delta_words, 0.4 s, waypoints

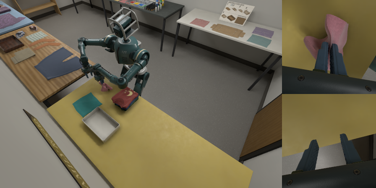R -579 1015 1061, -5 100 -6, -65 -8 -75, 42. L -420 1021 962, 0 100 0, 65 0 76, 6. Base. Camera 1125, -1 78 62, 100 2 0

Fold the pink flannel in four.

R left 1 L left 6 down 22 near 6 tipaway 0 close 1 B500500500
